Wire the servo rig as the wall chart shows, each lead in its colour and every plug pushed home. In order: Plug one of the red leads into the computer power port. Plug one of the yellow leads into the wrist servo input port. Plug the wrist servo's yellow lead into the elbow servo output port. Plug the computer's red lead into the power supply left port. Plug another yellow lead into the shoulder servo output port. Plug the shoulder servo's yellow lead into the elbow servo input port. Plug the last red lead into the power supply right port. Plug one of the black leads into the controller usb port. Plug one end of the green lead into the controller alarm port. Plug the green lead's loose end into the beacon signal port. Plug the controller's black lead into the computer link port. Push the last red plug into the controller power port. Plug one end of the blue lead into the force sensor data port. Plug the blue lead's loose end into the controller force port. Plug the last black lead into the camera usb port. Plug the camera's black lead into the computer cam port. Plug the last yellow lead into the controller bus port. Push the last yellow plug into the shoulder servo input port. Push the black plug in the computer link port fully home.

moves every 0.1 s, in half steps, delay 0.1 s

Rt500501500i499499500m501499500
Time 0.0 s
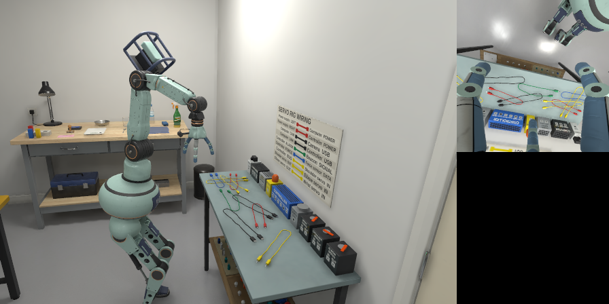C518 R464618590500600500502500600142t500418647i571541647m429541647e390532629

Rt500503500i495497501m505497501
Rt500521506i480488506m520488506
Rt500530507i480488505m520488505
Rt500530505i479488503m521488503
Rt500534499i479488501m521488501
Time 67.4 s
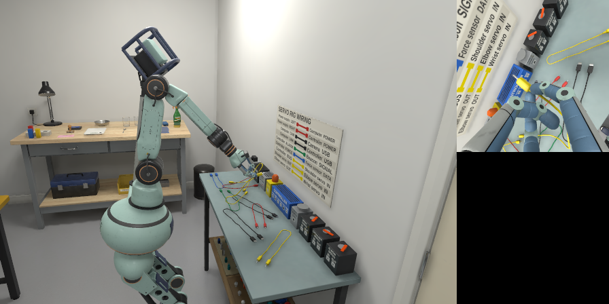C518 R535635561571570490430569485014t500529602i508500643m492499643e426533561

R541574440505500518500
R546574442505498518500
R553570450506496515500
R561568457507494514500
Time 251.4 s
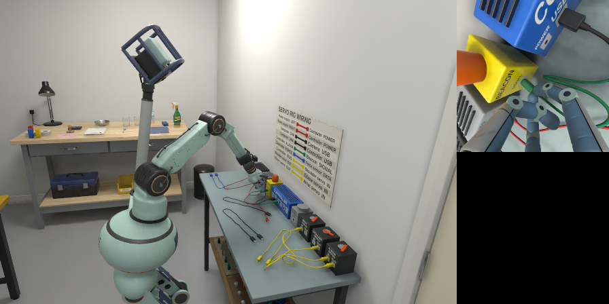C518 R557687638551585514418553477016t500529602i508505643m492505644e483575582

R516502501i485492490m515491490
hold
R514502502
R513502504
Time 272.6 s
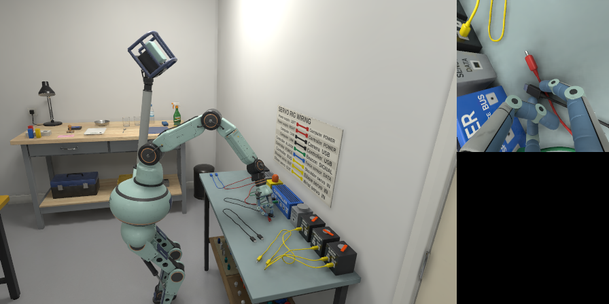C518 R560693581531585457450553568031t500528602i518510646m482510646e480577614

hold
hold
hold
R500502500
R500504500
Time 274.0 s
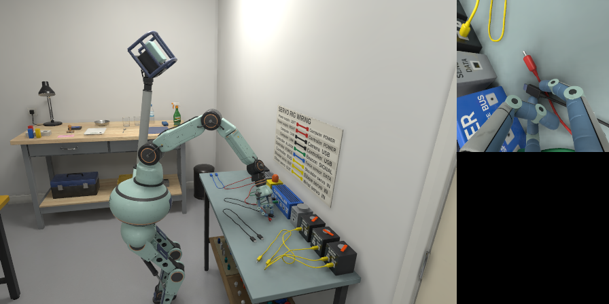C518 R560693581531585457450553568030t500528602i518510647m483510647e480578614

R500508500i486493495m518490490
Ri488495496m515491491
Ri489500497m513497493
Rm511502496
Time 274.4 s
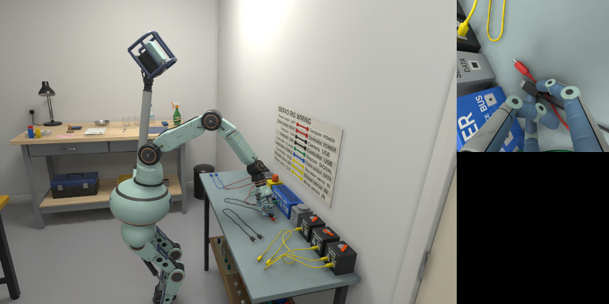C518 R560694581531585457450553568023t500528602i515506646m487502644e481578614

hold
Ri489500496m511503496
hold
hold
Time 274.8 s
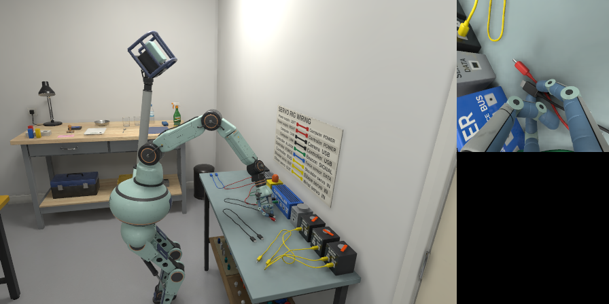C518 R560694581531585457450553568023t500528602i515506647m487504644e481578614

hold
Rt500500499i483493491m518493489
Ri482492490
Rt500500501m517495490
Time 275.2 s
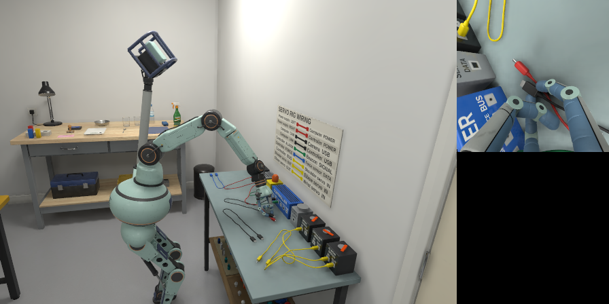C518 R560694581531585457450553568022t500528602i515505646m487501643e481578614

Rt500500501i482495491m517500492
Rm516503493
Ri482495491
Rt500500498i482494491
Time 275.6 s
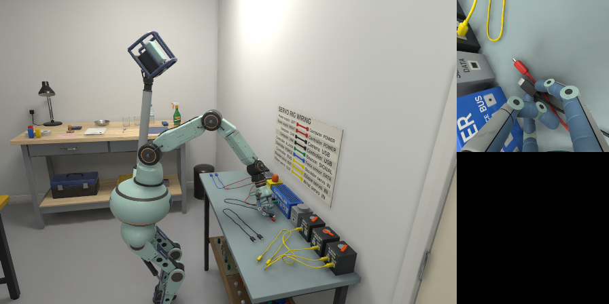C518 R560694581531585457450553568022t500528602i515504646m488499642e481578614

hold
hold
hold
R494470505500498500500
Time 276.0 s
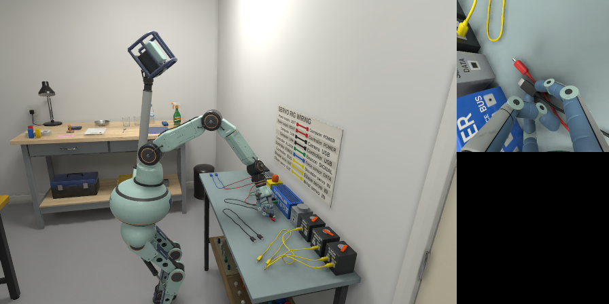C518 R560694581531585457450553568022t500528600i515504646m488499642e481578614

R484440513
R473420521499496498500
R465412527499494498500
R461410529501492497500
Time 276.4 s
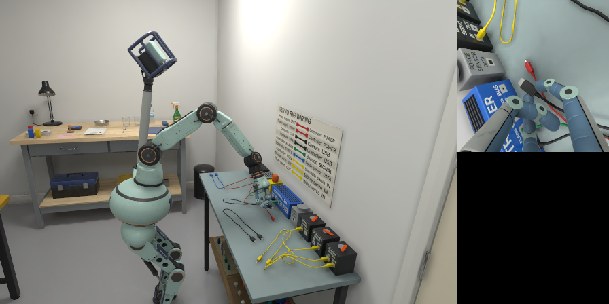C518 R555681584533584458448554566022t500528600i515504646m488499642e475569616

R460410532500492496500
R459416542500490496500
R459426555501486497500
R459438569502484499500
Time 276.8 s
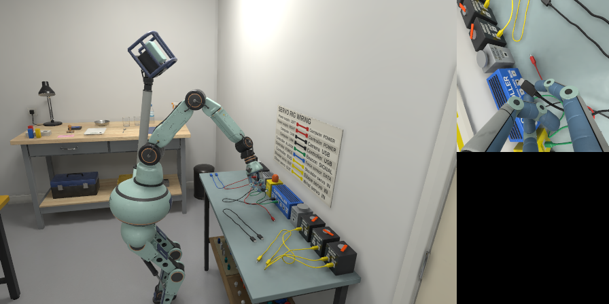C518 R547662593540583460445556562022t500528600i515504646m488499642e459553619

R459452580501482502500
R461466590501478502500
R466478595502476504500
R468488598502476504500
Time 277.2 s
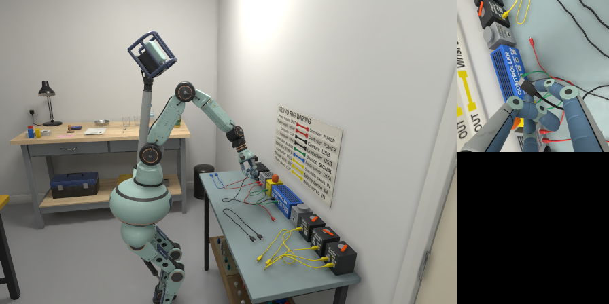C518 R538652611545583467437556554022t500528600i515504646m488499642e446544624

R470494597502476504500
R471500601503474505500
R473504600503474505500
R478510600503476505500
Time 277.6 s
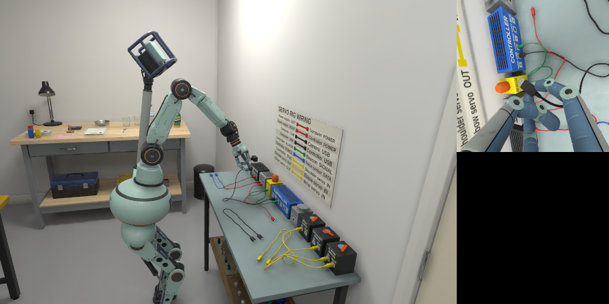C518 R532651633548585477426553541022t500528601i515504646m488499642e439541628

R480516601503474505500
R485522600501474506500
R490528598501476506500
R496538595501480506500
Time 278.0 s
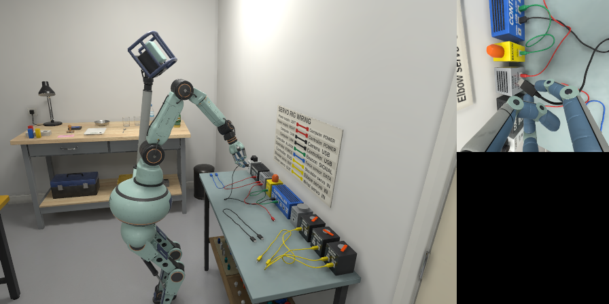C518 R528654656548587486418550526022t500528600i515504646m488499642e440542633

R503546591499480507500
R510552587498482505500
R514558583500484504500
R516560578500486504500
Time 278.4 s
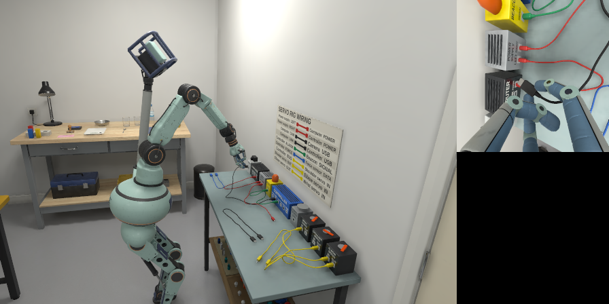C518 R529665676546589492412546514022t500528600i515503646m488499642e448549643

R516560573499488503500
R518556560499490503500
R523550544498492501500
R523540526
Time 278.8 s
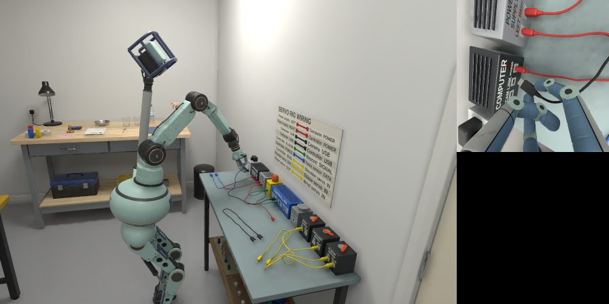C518 R533678691543590494410544506022t500528600i515503646m488499642e456561654

R521530514500498500500
R513516504
hold
R500500500502500499500
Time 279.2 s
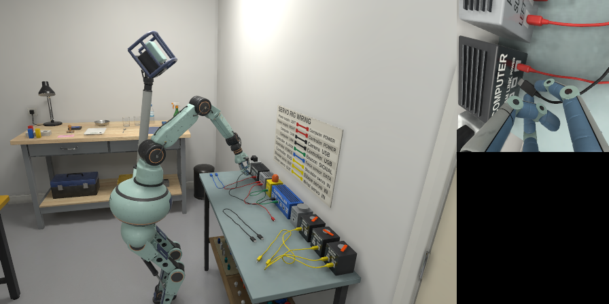C518 R537684694543590494410544504022t500528600i515503646m488499642e461568658

hold
R500500500500498500500
R501504502495494498500
R502506504487488498500
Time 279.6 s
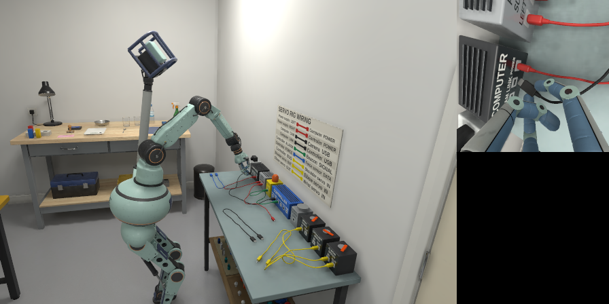C518 R537684694544590495410544503022t500528601i515503646m488499642e461567658

R502510508483482498500
R504512507480480497500
R504512507480480497500
R504512507482482496500
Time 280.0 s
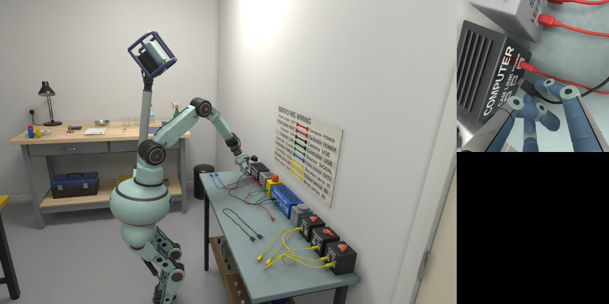C518 R538686695547588489412545485022t500528600i515503646m488499642e461570660

R503510505485484497500
R505506506487488498500
R510504506493494499500
R513504504496496500500
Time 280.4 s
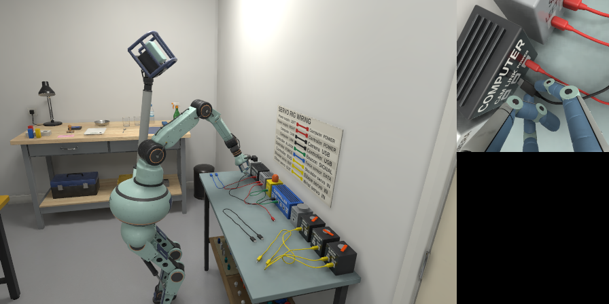C518 R539688696549586485415544471022t500528600i515503646m488499642e462573663

R515502503
R513500504
hold
R505500502
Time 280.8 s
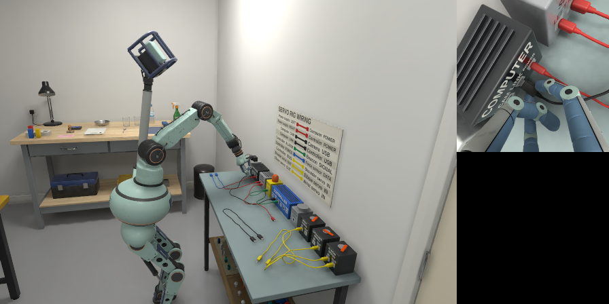C518 R542688697550585484415543469022t500528600i515505646m488500643e463576664

hold
hold
hold
R508500498
R511500499
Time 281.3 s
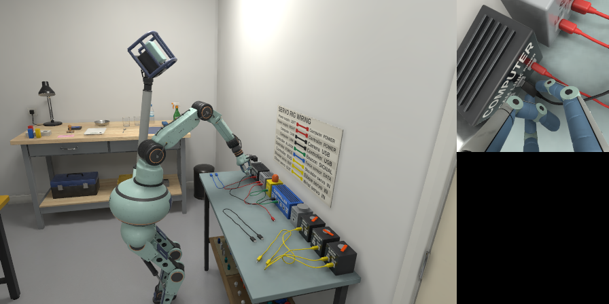C518 R542688697550585484415543469022t500528600i515505646m488501643e463576664

R510498502
R509496504
R508498507
R508504507
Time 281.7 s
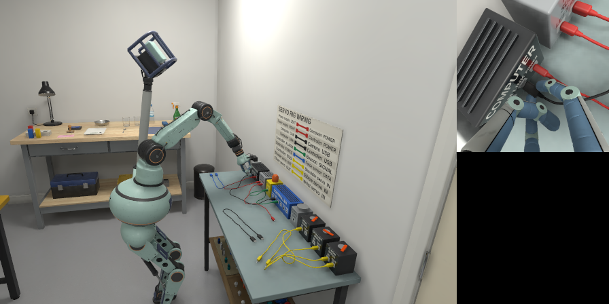C518 R543687697549585484415543469022t500528600i516506646m488503643e464576664

R509506504
R509504500
R510500497
R511498499
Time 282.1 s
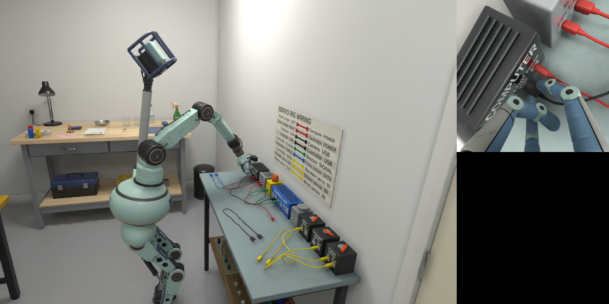C518 R543688697549585484415543469022t500528600i516506647m489504642e464577664

R510496502
R511496503
R509500504
R507504505
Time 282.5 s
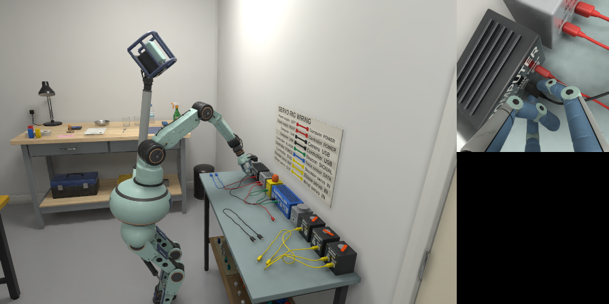C518 R544687697549585484415543469023t500528601i516507647m489506643e464577664

R509506504
R512504501
R511502499
R511498499
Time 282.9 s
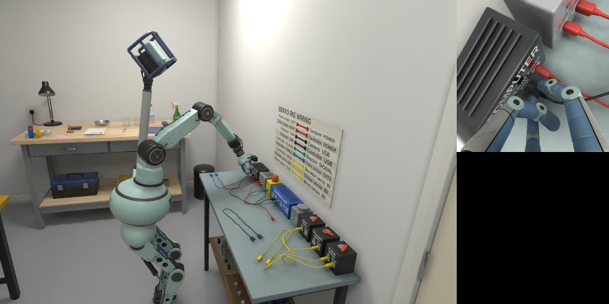C518 R544688697549585484415543469023t500528600i517507647m490506642e464577665

R510496502
R509496504
R510500506
R510504506
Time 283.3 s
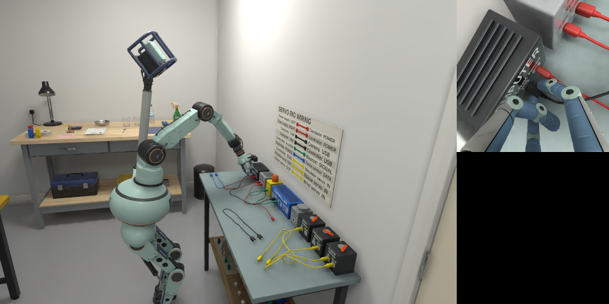C518 R544687697549586484415543469024t500528600i517507647m490507642e464577664

hold
R510502502
hold
hold
